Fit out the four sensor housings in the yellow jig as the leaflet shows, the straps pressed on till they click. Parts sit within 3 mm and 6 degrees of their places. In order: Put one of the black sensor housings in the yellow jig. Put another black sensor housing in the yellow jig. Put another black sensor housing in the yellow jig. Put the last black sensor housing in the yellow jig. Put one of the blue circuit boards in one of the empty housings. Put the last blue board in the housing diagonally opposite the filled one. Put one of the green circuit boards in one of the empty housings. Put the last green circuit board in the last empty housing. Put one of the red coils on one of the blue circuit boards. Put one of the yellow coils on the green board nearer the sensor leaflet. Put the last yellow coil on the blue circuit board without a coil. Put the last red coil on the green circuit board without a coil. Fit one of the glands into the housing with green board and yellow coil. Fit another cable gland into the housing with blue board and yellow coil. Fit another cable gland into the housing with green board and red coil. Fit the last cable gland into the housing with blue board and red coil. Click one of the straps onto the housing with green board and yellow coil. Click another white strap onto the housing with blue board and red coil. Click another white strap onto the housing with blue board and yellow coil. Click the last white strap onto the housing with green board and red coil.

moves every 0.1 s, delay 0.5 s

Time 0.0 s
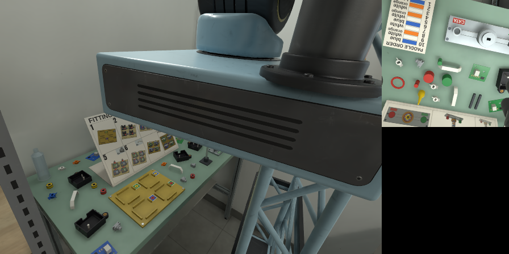C526 R566586523500600501454501411152t500408676i530590678m500590678r470590678e592435445

hold
B496500504
B484500516
B469499531
R501499498 B456498545
R500499499 B447497553
B442497557
R499500500 B442497557
B447497553
B456498543
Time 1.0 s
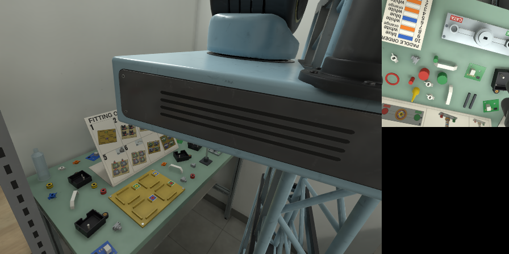C526 R562586520500600501460501408152t500408676i530590678m500590678r470590678e593435444

R499500501 B469499529
B485500514
R501500500
hold
hold
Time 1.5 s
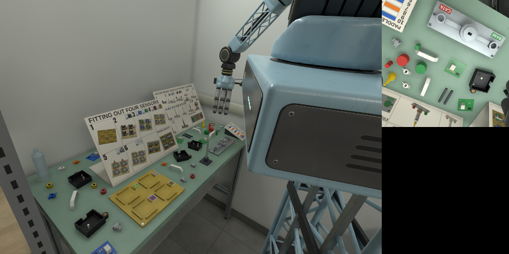C526 R553586511500600501479501402152t500408676i530590678m500590678r470590678e597435443

R501500500
hold
R499500500
hold
hold
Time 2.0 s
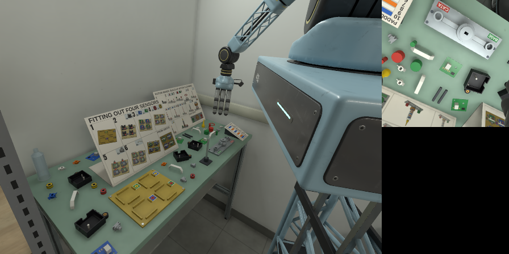C526 R552586509500600501483501401152t500408676i530590678m500590678r470590678e600435442

hold
hold
R495506496500501500500t500502500i500498500m500498500r500498500
R491512493500502500500t500506500i500494500m500494500r500494500
R488516491500503500500t500509500i500491500m500491500r500491500
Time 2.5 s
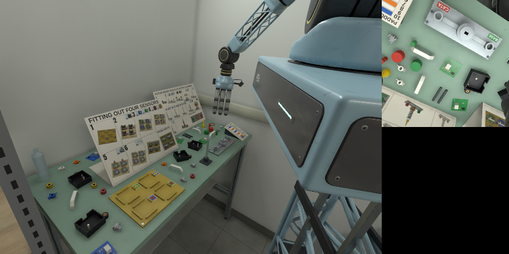C526 R552586509500600501483501401152t500408676i530590678m500590678r470590678e599435442

R487517491500504500500t500510500i500490500m500490500r500490500
R485520489500504500500t500510499i500490499m500490499r500490499
R484522488500504500500t500508499i500490499m500490499r500490499
R482523487500504500500t500507500i500490500m500490500r500490500
R482523487500504500500t500506500i500490500m500490500r500490500
R482524487500504500500t500507500i500489500m500489500r500489500
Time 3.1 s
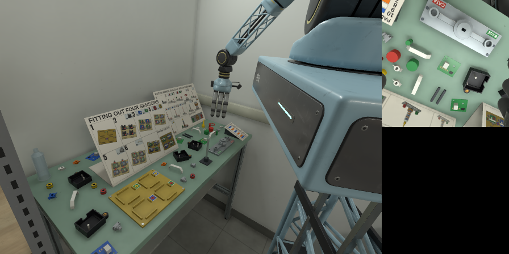C526 R549590507500600501480501402147t500414677i530584679m500584679r470584679e596436444

R483524487500505500500t500508500i500489500m500489500r500489500
R483523487499505500500t500508499i500489500m500489500r500489500e482513506
R482522487499504500500t500509499i500489500m500489500r500489500e482515506
R483523487500504500500t500509500i500495500m500495500r500495500e479515506
R482523487500505500500t500510500i500495500m500495500r500495500e478513505
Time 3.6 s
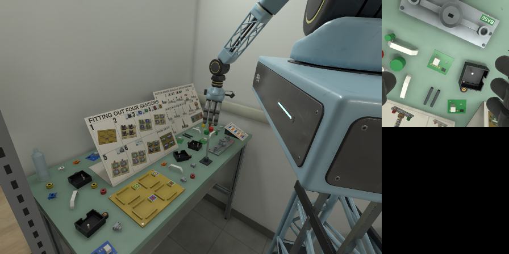C526 R541601502500600500474500404121t500425676i530569678m500569678r470569678e587441448

R482523487500505500500t500510500e477515505
R483523488500504500500t500502500e478515504
R485520489500503500500t500513499i500491499m500491499r500491499e480513503
R488517490500503500500t500502500i500499500m500499500r500499500e482510502
R489514492501503500500t500503500e484508501
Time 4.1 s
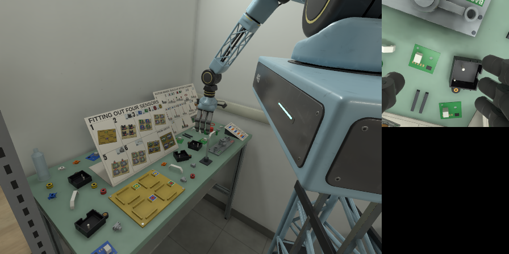C526 R530614495500600499465499406092t500437676i530552678m500552678r470552678e577449451

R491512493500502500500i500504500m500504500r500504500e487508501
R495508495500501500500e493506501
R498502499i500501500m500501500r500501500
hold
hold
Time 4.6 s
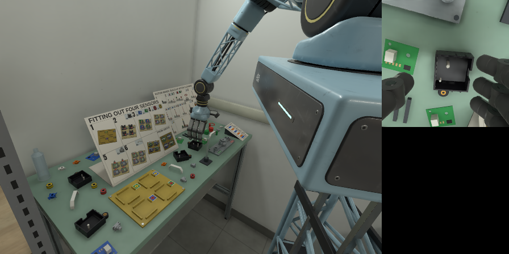C526 R522626489499600499458499409073t500449676i530545678m500545678r470545678e566456454

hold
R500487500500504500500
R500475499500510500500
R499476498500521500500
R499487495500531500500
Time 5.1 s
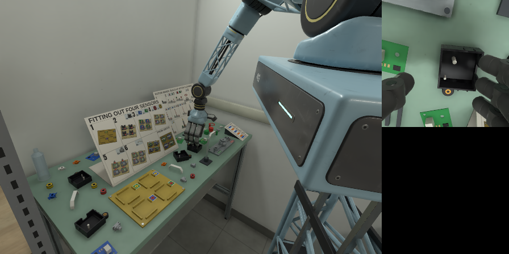C526 R519629487500600499456499410078t500448676i530549678m500549678r470549678e563458454

R499495496500537499500
R499498496499538499500
R500499495500538500500
R500499495500538500500
R499500496500538500500
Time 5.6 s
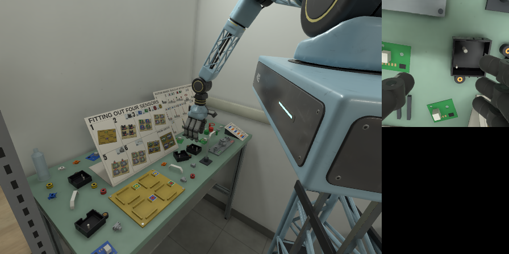C526 R519622487499600499442499418078t500448676i530549678m500549678r470549678e561451453

R499501496500538499500
R499500495500538499500
R500499495500538500500
R500499495500538500500
R500500496500538500500
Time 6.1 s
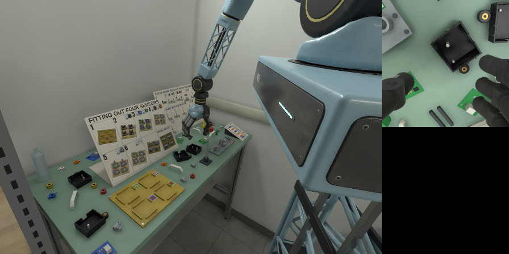C526 R519620485499600500403499474078t500448676i530549678m500549678r470549678e550445450

R499500496500538499500
R499500495500538499500
R499500495500538500500
R500500495500538500500
R499500495500538500500
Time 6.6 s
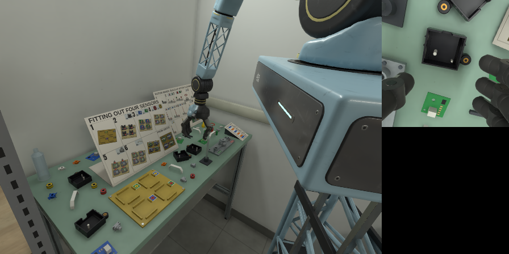C526 R518621483499600501410499544078t500448676i530549678m500549678r470549678e540443448

R499500496500538499500
R499500496500537499500
R500501496500537500500
R500505495500537500500
R499511495500535500500
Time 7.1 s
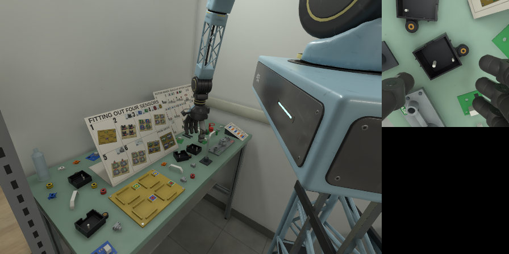C526 R518621480499600501460499592078t500448676i530549678m500549678r470549678e530442445

R499519496500524499500
R500523499500513499500
R500516500500505500500
hold
hold
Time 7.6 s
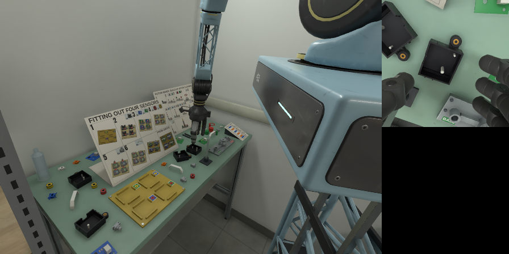C526 R518621478500600501529499596078t500448676i530549678m500549678r470549678e522442443

hold
R499509499
R499517499
R499521499
R499517500
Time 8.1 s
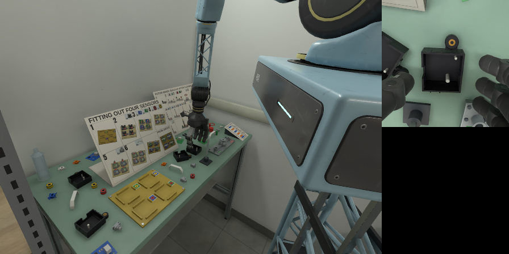C526 R518629478501600501552499585078t500448676i530549678m500549678r470549678e519449443

R500510499
R500503500
hold
hold
Rt500502500i500498500m500498500r500498500
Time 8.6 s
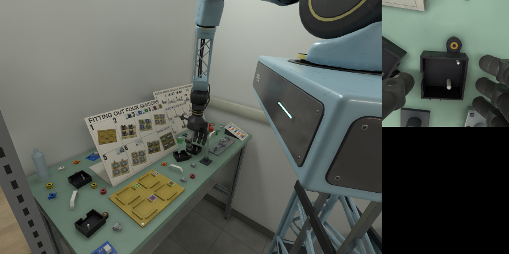C526 R517635477501600501552499586078t500448676i530549678m500549678r470549678e519455445

Rt500505500i500495500m500495500r500495500
hold
R500500500500501500500t500505500i500495500m500495500r500495500
Rt500505500i500495500m500495500r500495500
Rt500505500i500495500m500495500r500495500
Rt500505500i500495500m500495500r500495500
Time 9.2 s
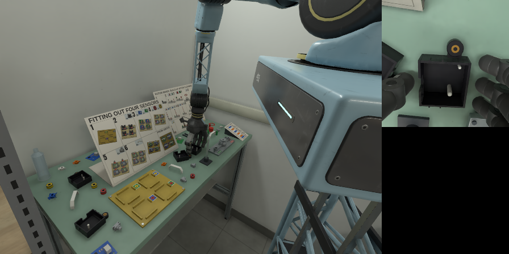C526 R517638477501600501552499586076t500449676i530548678m500548678r470548678e519457445

Rt500505500i500495500m500495500r500495500
Rt500505500i500495500m500495500r500495500
Rt500500499i500495500m500495500r500495500
Rt500501500i500499500m500500501r500501500
Rt500509498i500497499m500497499r500498499
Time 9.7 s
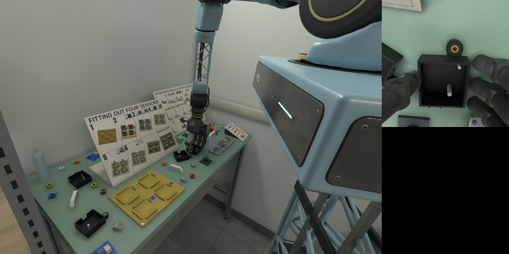C526 R517638477501600501552499585062t500456676i530541678m500541678r470541678e519457445

Rt500518497i500494499m500494499r500495499
Rt500522495i500491498m500491498r500490498
Rt500519495i500490498m500490498
Rt500519495i500488498m500489498r500489498
hold
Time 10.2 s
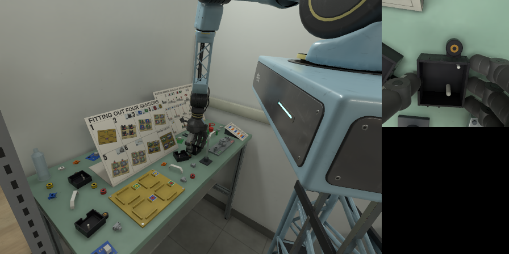C526 R517638477501600501552499585057t500457676i530537678m500537678r470537678e519457445

hold
Rr500489498
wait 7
R500497499500499500500
R499485497500497500500
R497473494500492500500
R490470486500480500500
R485477476500467500500
R482488472500460500500
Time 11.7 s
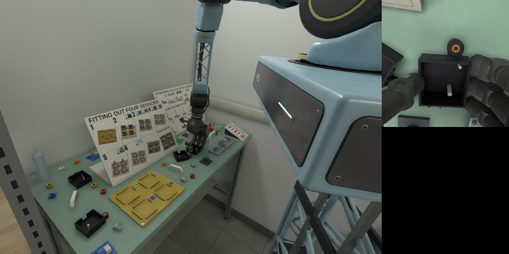C526 R517638477501600501552499585053t500461675i530537678m500537678r470537678e519457445

R482496471500459500500
R482500471500460500500
R482500471499460500500
R481500471499460500500
R482500471499460500500
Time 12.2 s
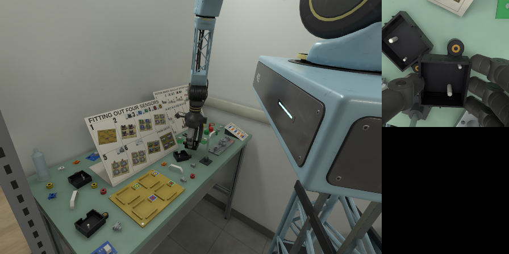C526 R512626470500600502519498598053t500461675i530537678m500537678r470536678e518446442

R482499471500460500500
R482499470500460500500
R481500470499460500500
R482500471499460500500
R482500472500460500500
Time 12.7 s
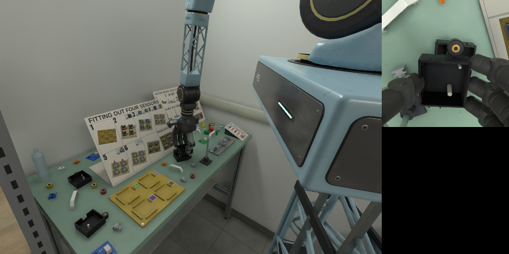C526 R502626455499600501447499585053t500461675i530537678m500537678r470536678e512443438

R482500471500459500500
R481500470500459500500
R482500471500460500500
R482500472500460500500
R482500471500460500500
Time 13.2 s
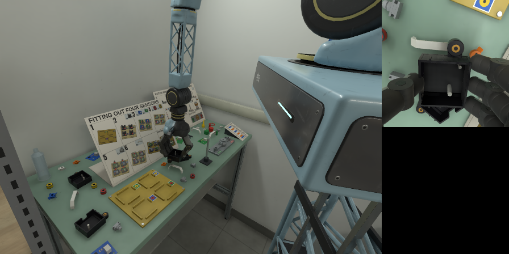C526 R492626440499600500403499526053t500461675i530537678m500537678r470536678e500442431

R481499471500460500500
R482499471500460500500
R482500471500460500500
R482500471500460500500
R481500471500460499500
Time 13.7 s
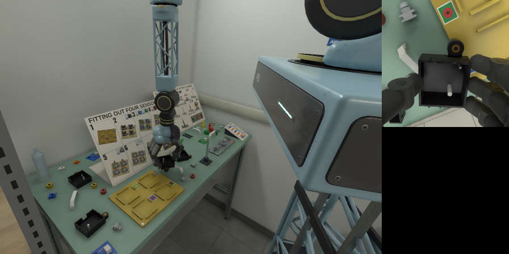C526 R481626425499600500412499453053t500461675i530537678m500537678r470536678e485441419

R481500471500459499500
R482500472500459500500
R482500471500460500500
R481500471500460500500
R481500471500460500500
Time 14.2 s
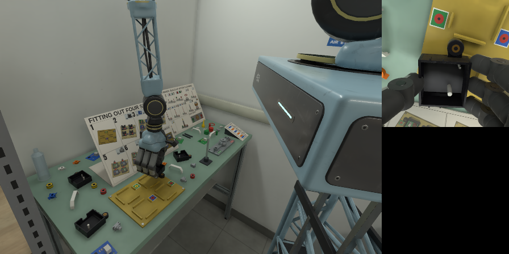C526 R471626410499600499468499405053t500461675i530537678m500537678r470536678e469442402

R482500472500461500500
R483503473500463500500m500488497
R487511480500472500500
R492518488500482500500
R496514495500492500500
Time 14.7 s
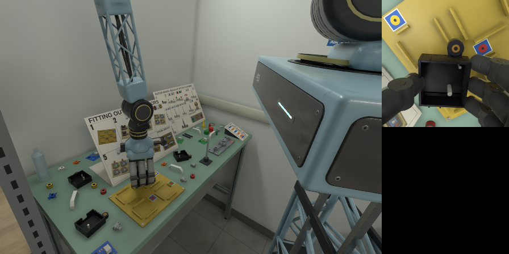C526 R462626396500600499535499406053t500461675i530537678m500537678r470536678e455443379

hold
hold
R501499500
R500500500
R497500502500499500500
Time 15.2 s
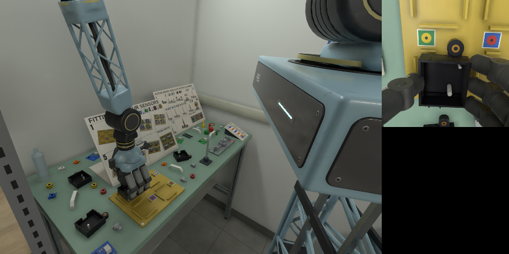C526 R454631384501600499581499441053t500461675i530537678m500537678r470536678e446449358

R494500503501499500500
hold
R498500500500500500500
hold
hold
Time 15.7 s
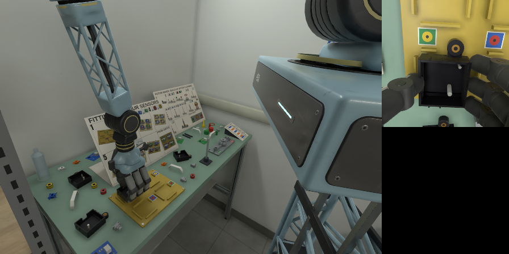C526 R453632384501600499581499442053t500461675i530537678m500537678r470536678e445450356

R501501500
R501503499
R501505499
R500507500
R500508501
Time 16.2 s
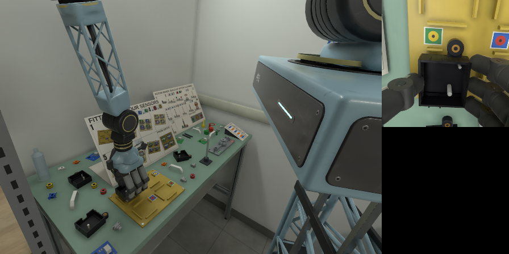C526 R452632385501600500582499442053t500461675i530537678m500537678r470536678e446450358

R500507501
R500504500
R500501500
hold
hold
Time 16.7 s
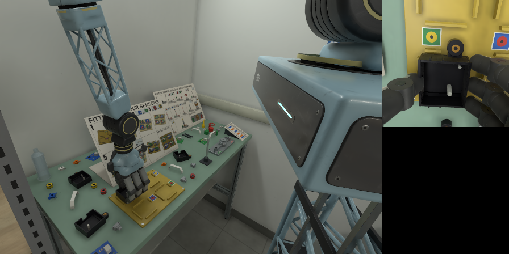C526 R452634385501600500582499442053t500461675i530537678m500537678r470536678e445453357

Rt500509498i500494499m500494499r500495499
Rt500499500i500499500m500499500r500499500
Ri500501500m500501500r500501500
hold
Rt500501500i500501500m500501500r500501500
Rt500499500i500501500m500501500r500502500
Rt500496500i500506500m500506500r500506500
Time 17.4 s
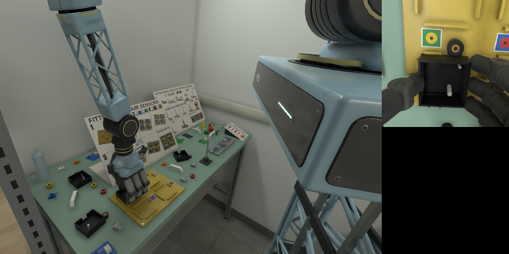C526 R452636385501600500582499442053t500460675i530537678m500537678r470536678e445455357

Rt500494500i500506500m500507500r500507500
Rt500494500m500505500r500505500
Rt500497500i500502500
Rt500499500
Rt500501500
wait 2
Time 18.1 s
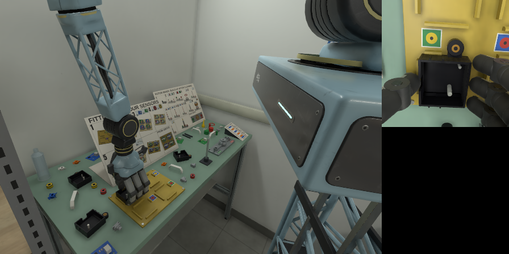C526 R452636385501600500582499442064t500455676i530543678m500542678r470542678e444455357

R500485500t500497500i500504500m500504500r500504500
R500469500t500495500i500505500m500505500r500505500
R501455499
R503449497499499500500
R505446493
R509448488499498500500
R517456479498497500500
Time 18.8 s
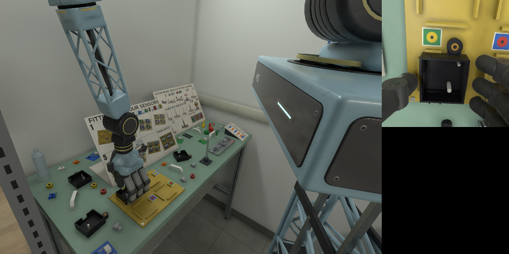C526 R452632385501600500582499442071t500452676i530546678m500546678r470546678e445453357

R522466469497496500500
R521481459497494501500
R512494454497493501500
R491501457497494500500
R470502467498496500500e504496510
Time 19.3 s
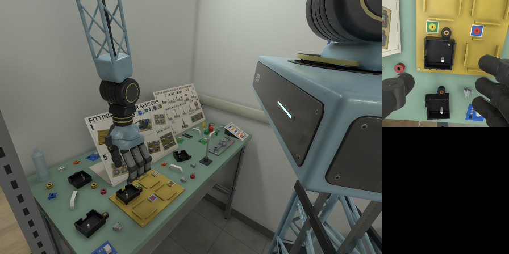C526 R454605381500600499583500444077t500449676i530549678m500549678r470549678e455425359

R460504480499498501500e501501509
R461508486499499501500e492510486
R463514485e486519469
R466527487499499500500
R472540492
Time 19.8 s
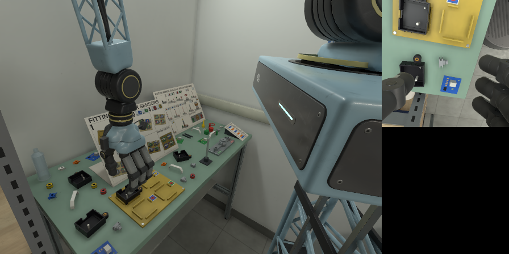C526 R456598360499600495588499453077t500449676i530549678m500549678r470549678e458415346

R481549496
R487551497
R494543498
R497531499e492528521
R499516501500500501500e496515511
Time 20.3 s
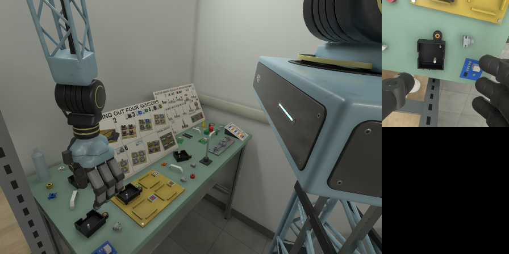C526 R438607353499600493589498455077t500449676i530549678m500549678r470549678e453423338

Re499505505
hold
hold
hold
hold
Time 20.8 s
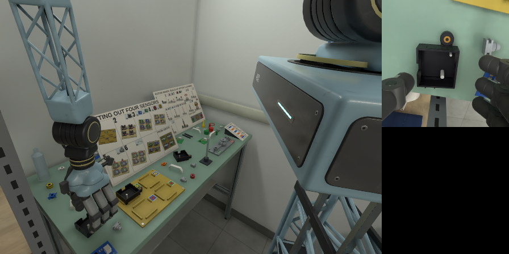C526 R433628352499600493589498455077t500449676i530549678m500549678r470549678e445445343

R498501501502501499500
R495504502505502498500e497506472
R495509502505502498500e496511470
R496514501504501499500
R498517501
